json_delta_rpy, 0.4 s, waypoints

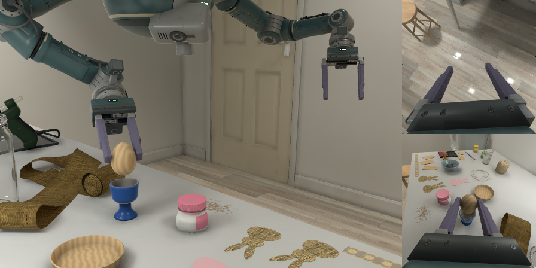R 304 -334 114, 80 -38 -47, -43 -90 0, 41. L 360 345 156, 30 -41 -86, -84 -55 -4, 80. Camera 888 -720 311, -69 68 -23, 70 71 0

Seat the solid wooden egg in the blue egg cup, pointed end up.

{"right": {"position": {"x": -0.9, "y": 0.9, "z": -12.1}, "rotation": {"roll": -0.1, "pitch": 0.0, "yaw": 0.0}, "grip": 0.40}}
